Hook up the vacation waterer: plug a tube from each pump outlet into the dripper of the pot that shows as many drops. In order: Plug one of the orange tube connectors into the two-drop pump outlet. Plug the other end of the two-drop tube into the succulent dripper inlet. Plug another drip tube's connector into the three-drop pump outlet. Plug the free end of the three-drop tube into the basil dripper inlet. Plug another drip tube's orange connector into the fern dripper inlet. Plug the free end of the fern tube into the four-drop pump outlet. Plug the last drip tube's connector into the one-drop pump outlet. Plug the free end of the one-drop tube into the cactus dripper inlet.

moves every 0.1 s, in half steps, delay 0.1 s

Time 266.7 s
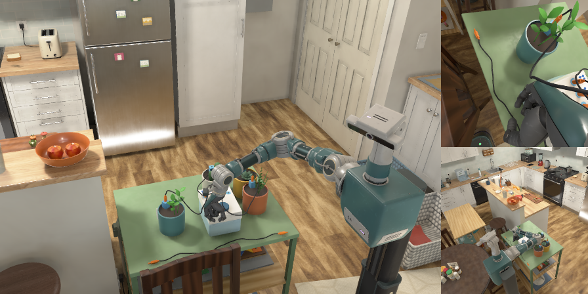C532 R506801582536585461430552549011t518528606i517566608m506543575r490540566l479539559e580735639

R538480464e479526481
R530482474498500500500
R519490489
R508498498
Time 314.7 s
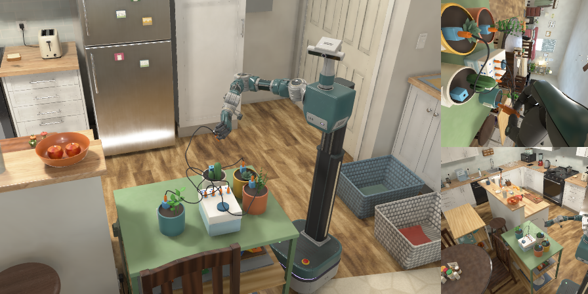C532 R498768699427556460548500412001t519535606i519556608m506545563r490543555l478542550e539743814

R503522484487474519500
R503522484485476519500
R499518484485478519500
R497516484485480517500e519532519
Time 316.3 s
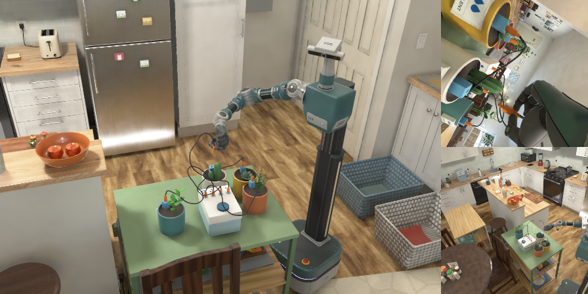C532 R497779694438517424578499437001t519535606i519556608m506545563r490543555l478542550e545766813

hold
R499502490
R495504488
R495504488
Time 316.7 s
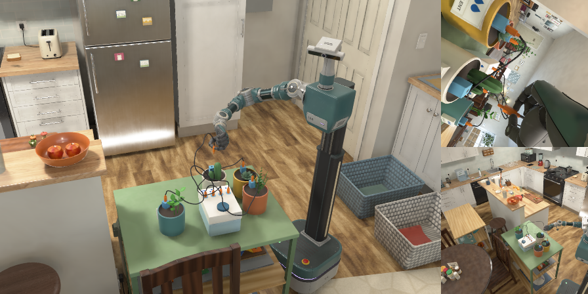C532 R497779694438517424578499437001t519535606i519556608m506545563r490543555l478542550e545766813

hold
hold
hold
hold
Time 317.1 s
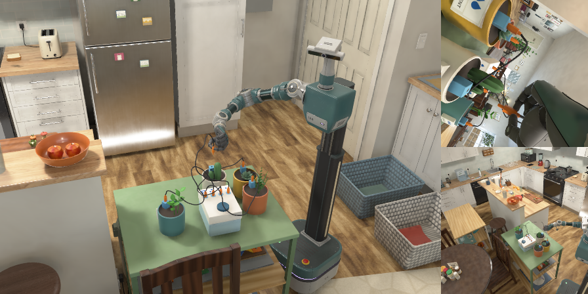C532 R496780693438517424578499437001t519535606i519556608m506545563r490543555l478542550e545767812

hold
R500506494
R498520492
R497536490498500502500e524542501
R497544488e530558496
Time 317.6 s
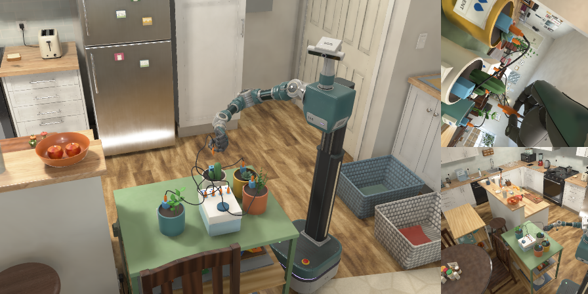C532 R496783692438516423578499437001t519535606i519556608m506545563r490543555l478542550e546771811

R497544490498500502500e532554496
R496538492e530544498
R498534492e526534499
R498526494e522526503
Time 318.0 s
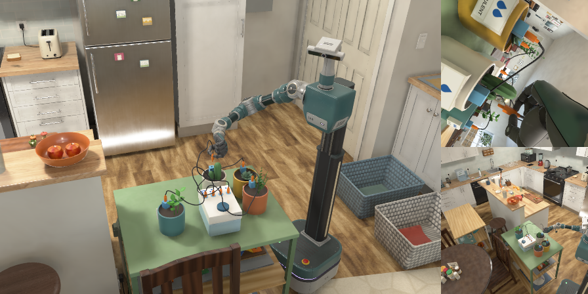C532 R495790691438515423578499437001t519535606i519556608m506545563r490543555l478542550e550779808

R498520494e520520505
R500512494e516512509
hold
hold
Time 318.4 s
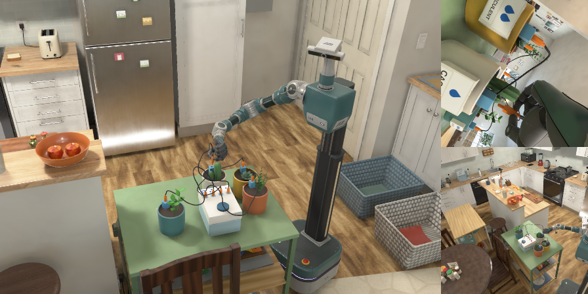C532 R495793691438515423578499437001t519535606i519556608m506545563r490543555l478542550e552783806

hold
hold
hold
hold
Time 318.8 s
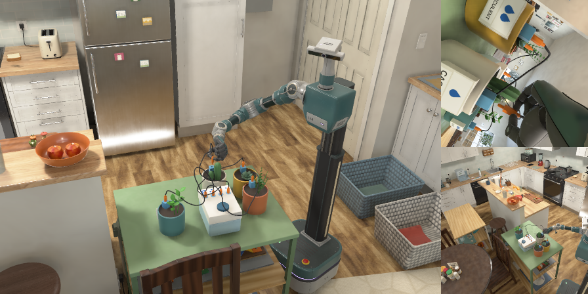C532 R495793691438515423578499437001t519535606i519556608m506545563r490543555l478542550e552783806

hold
hold
hold
hold
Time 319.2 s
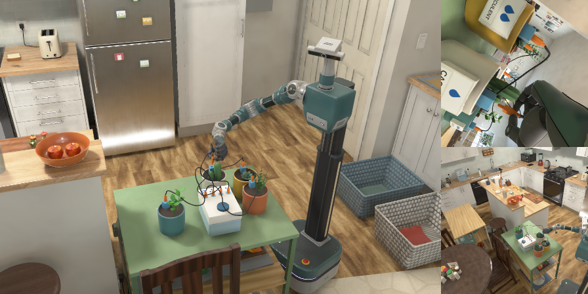C532 R495793691438515423578499437001t519535606i519556608m506545563r490543555l478542550e552783806

hold
hold
hold
hold
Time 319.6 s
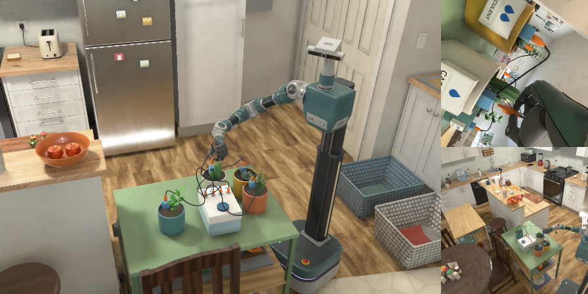C532 R495793691438515423578499437001t519535606i519556608m506545563r490543555l478542550e552783806

Rt500514491i502488493
hold
hold
hold
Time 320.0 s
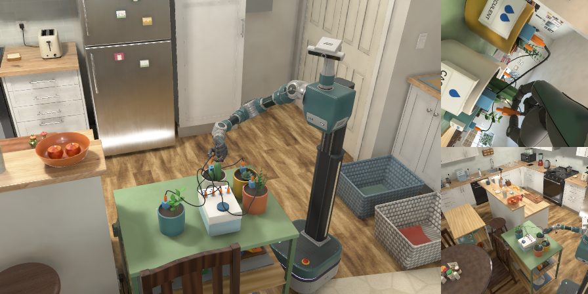C532 R495793691438515423578499437000t516535606i523555607m506545563r490543555l478542550e552783806

hold
Rt505514492
hold
hold
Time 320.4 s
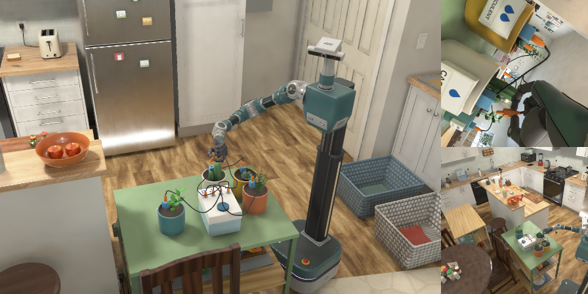C532 R495793691438515423578499437000t516536606i523555607m506545563r490543555l478542550e552783806

hold
hold
hold
hold
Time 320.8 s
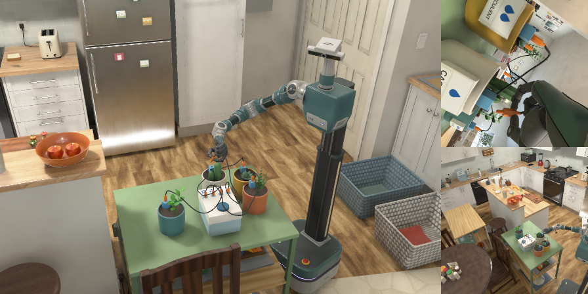C532 R495793691438515423578499437000t516536606i523555607m506545563r490543555l478542550e552783806

hold
Rt506514491i498488493
hold
hold
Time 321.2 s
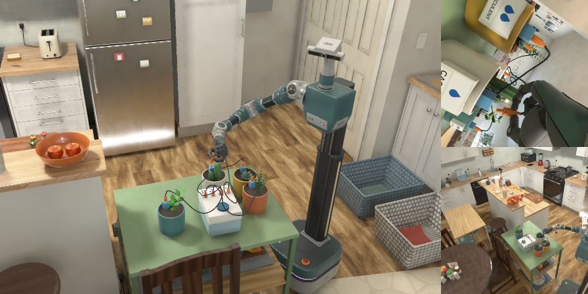C532 R495793691438515423578499437000t517535606i521556608m506545563r490543555l478542550e552783806

Ri502489494
hold
hold
R498502496496500508500e524522505
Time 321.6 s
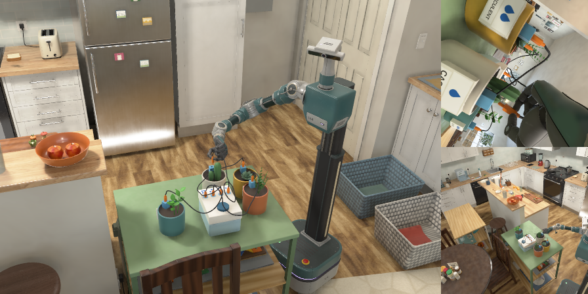C532 R495793691438515423578499437001t521535605i519556608m506545563r490543555l478542550e552783806

R498504496493500514500e536542496
R498508496495500510500
R498510496e524522501
R498510494e520518499
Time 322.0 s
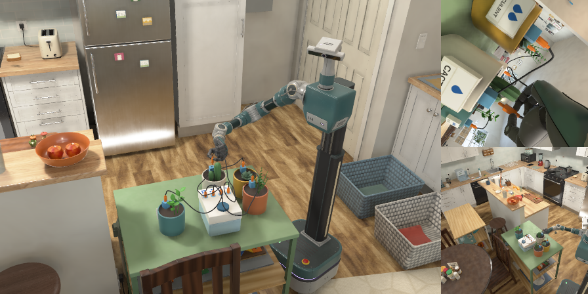C532 R495794691437508423578502437001t521535605i519556608m506545563r490543555l478542550e556790803

R499510490e518516499
R497508490t500514492
R497508490
R497508490498502498500
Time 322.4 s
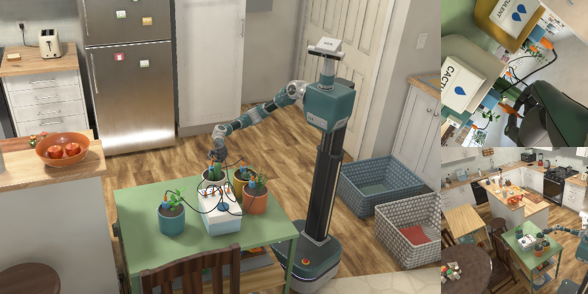C532 R495795690437508423578502437001t520535605i519556608m506545563r490543555l478542550e557792801

R497508490496502496500
R496508494496500494500
R498510498494500492500e520518499
R498514500494500492500t502516491i503487492e526524495
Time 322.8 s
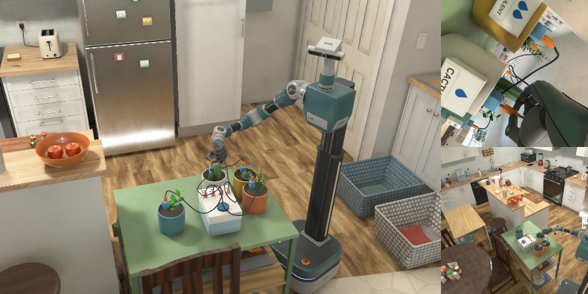C532 R494796689437507423577497437001t519535605i519556608m506545563r490543555l478542550e559795799

R498518500494500494500t503518489i504484490e524522497
R498520498t503521487i504481488e518514503
R498522496502500500500t504523485i505479486e512508507
Rt505526482i506477483
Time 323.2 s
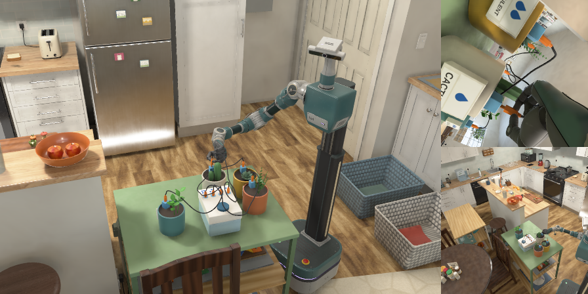C532 R494796690437506422577493437000t517536605i519557608m506545563r490543555l478542550e561797797

R496520494t506527479i506474480
hold
hold
Rt506526480
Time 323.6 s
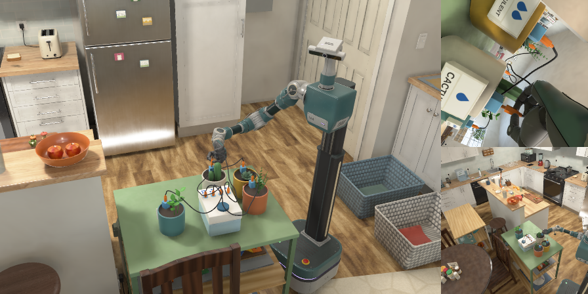C532 R494797690437507422577494437000t517537605i518557608m506545563r490543555l478542550e561797797

R498518496
R498506496
R498496494
R500492492508500496500
R502490492518500493500
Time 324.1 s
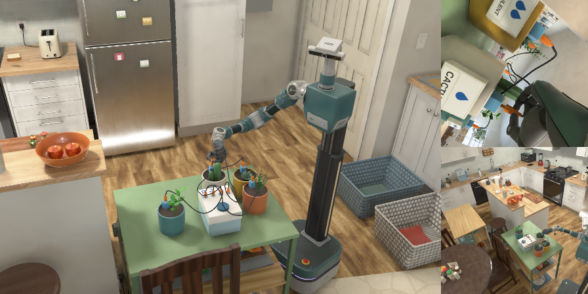C532 R494796690437508423577494437000t518537605i519557608m506545563r490543555l478542550e560797797

R502492492523498491500t504523484i505477483m500500499
R503496490521498491500t504519487i505480486m500501498r500501498l500501499
R500502492514500493500t503515490i503483490m500501497
Rt502512493i502487493m500500499r500501499
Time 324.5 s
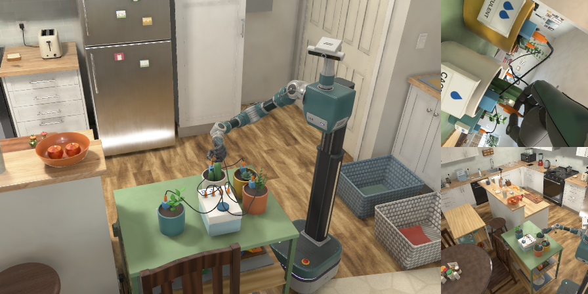C532 R494795689439523425577499437000t519537605i518557608m506546561r490544555l478543550e552787801

R500502496i503487493
Rm500499502r500500501l500499501
Ri500486492
hold
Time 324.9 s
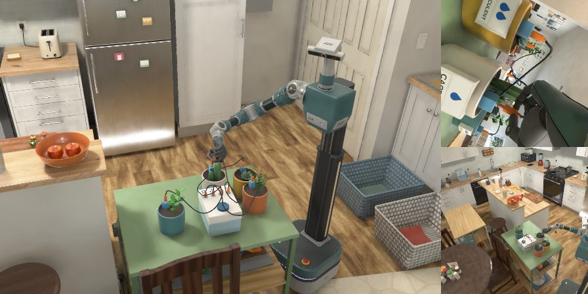C532 R494795689439525425577499436000t519536605i518557608m506546561r490544554l478543550e552787801

hold
R500504498
hold
hold
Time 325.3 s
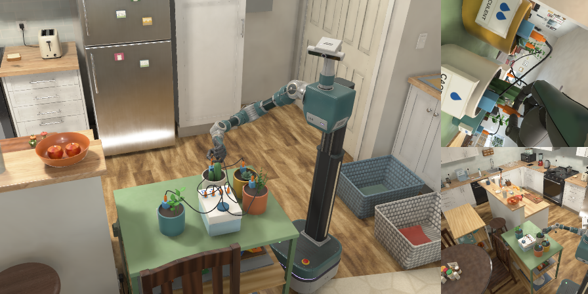C532 R494795689439525425577499436000t519535605i520556608m506545562r490544555l477542550e552787801

hold
R498504494
R498506492
R500506492
R500508492
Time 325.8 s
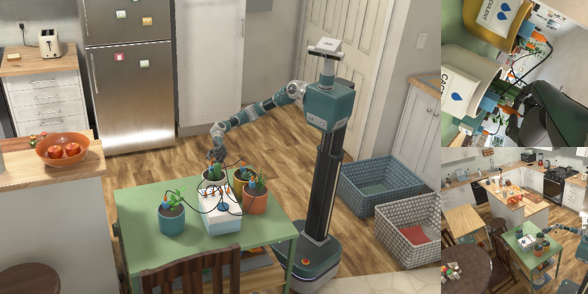C532 R494795689439525425577499436000t519535605i520556608m506545562r490544555l477542550e552787801

R498510494
R498510496
hold
hold
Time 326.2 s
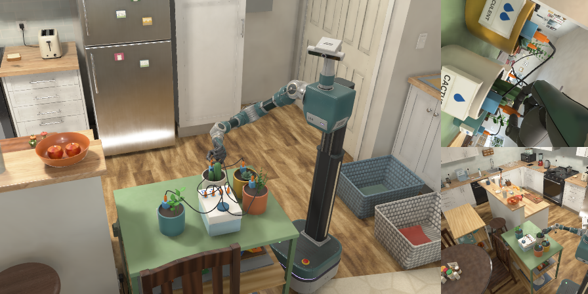C532 R494797688439525425577499436000t519535605i520556608m506545562r490544555l477542550e552788800

hold
R500506496498500498500
R498510496496500496500
R498512498496500494500
R498512498496500494500t504515492i502485490l501500501
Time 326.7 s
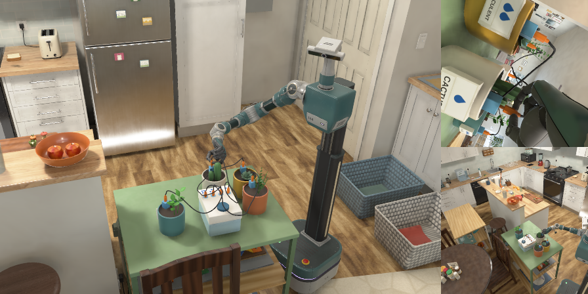C532 R494797688439524424577496437000t518536605i520556608m506545562r490544555l477542550e553789800

R498514498t504518490i502483488r500499501
R498516496t505520488i504480486
R500514494t505523485i505479484
Rt505525483i506477482
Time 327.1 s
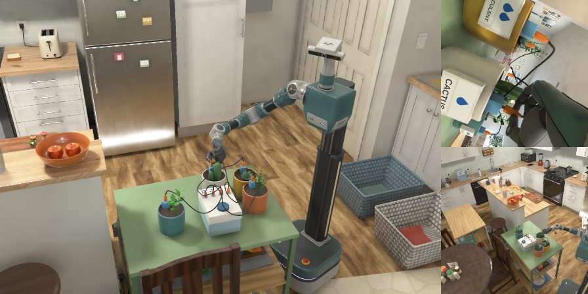C532 R493798689440524424577493437000t518536605i519556608m506545562r490543556l478542551e554790799

Rt505527481i506475480
hold
hold
R502510496500500508500
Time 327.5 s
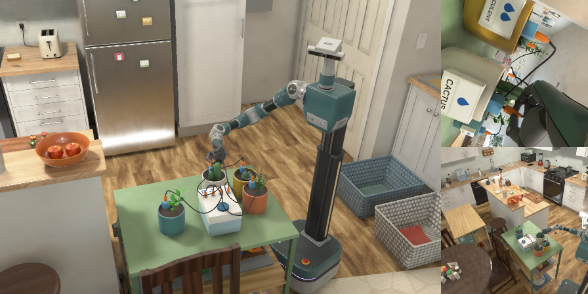C532 R493798689440524424577494436000t518536605i519556607m506545562r490543556l478542551e554790799

R504512496499500514500
R504514496499500510500
R502516496
hold
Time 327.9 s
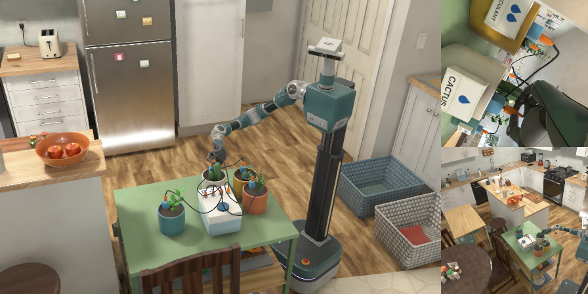C532 R494798689438519424577498436000t518536605i519556607m506545562r490543556l478542551e555792799

hold
R500510496500500500500t505521487i505480486e507498516
R500506496t502508496i502492496
R500504494504500496500t500499500i500500501
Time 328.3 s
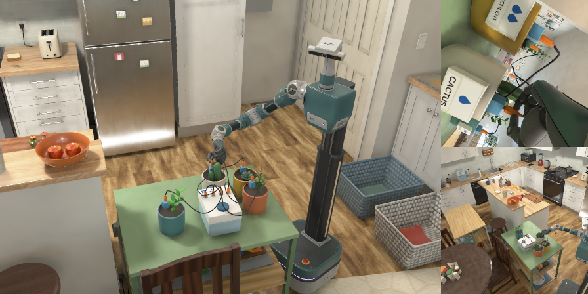C532 R494798689438519424577498436000t517536605i519556608m506545562r490543556l478542551e555791799

R498502494510498493500t500499500i500501500
R498502494519498485500t500498500i499501500
R498500494525500479500t500498500i499501499
R500498494527500477500t500495500i499505499m500499502r500499501l500499501
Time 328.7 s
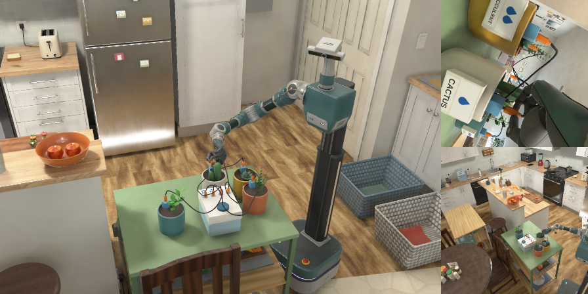C532 R494799688440529425577498437003t517535605i518559609m506545562r490543556l478542551e551787800

R500498496529498478500t500494501i499506499m500499506r500498504l500500503
R500498496529498478500t500496501r500499503l500499504
R500498496529500478500t501500501i500501500m500500506r500499507l501497504
R498498494529500478500m500500506r500499505l501498505
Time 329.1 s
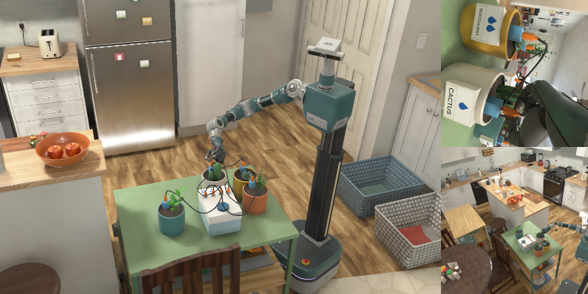C532 R494799689447553434578499437011t517529606i518564607m506544567r490541559l478541554e543777798

R498498494529500478500r500499505l501499503
R500498494527500475500t500501500m500499503r500500504
R498498494527500475500m500500502r499500504l500500502
R498498494529500478500e479470475
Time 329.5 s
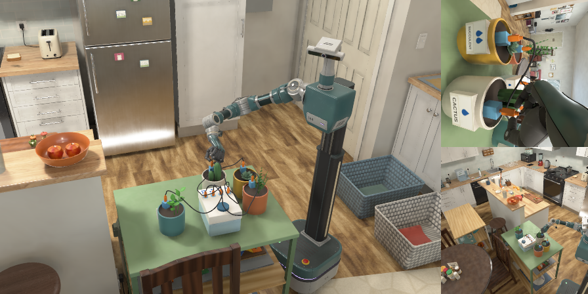C532 R495799689460576450577499437009t518530607i518564608m506543573r490540566l479539558e536770789

R498498494529500478500
R498498496529500478500
R498498496529500478500
R498498494529500478500r501500500
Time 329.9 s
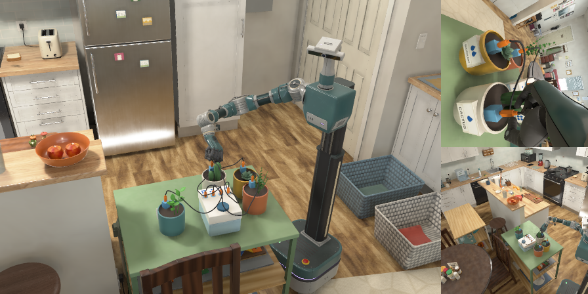C532 R495798690474591468577500436008t518531607i518564608m506544574r489540568l478539560e531765778

R498498494525500479500
R498500494517500487500m500500501r501500499
hold
hold
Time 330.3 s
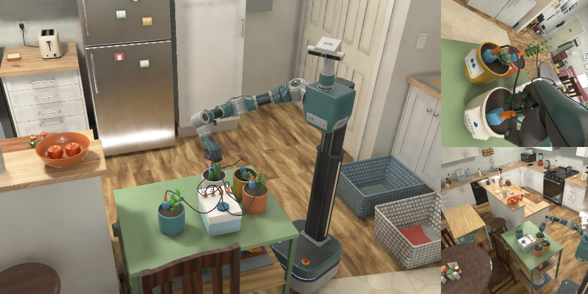C532 R495797690486597482577500436008t518531607i518564608m506544574r490540567l478539560e530762770

hold
Rt500502500i500497500
Rt500505500i501495500
R496506496
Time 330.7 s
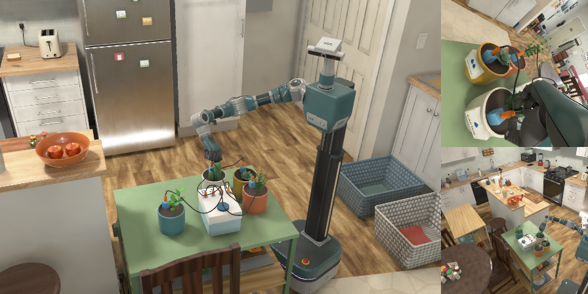C532 R495797690486597482577500436005t518532607i518562608m506543574r491540567l478539560e530762770

Ri501495500
Ri500495500
Rt500501500i500495500
Rt500502500i500495500
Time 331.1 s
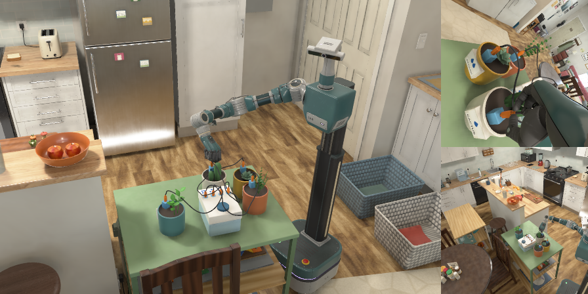C532 R495798690486597482577500436000t518536607i519557608m506543574r491540567l478539560e530762770

Rt500503500i500501500
Rt500503500
R498510498t500499499i500499499
R498516496t501505496i502491496m500500498r499500498l500500499
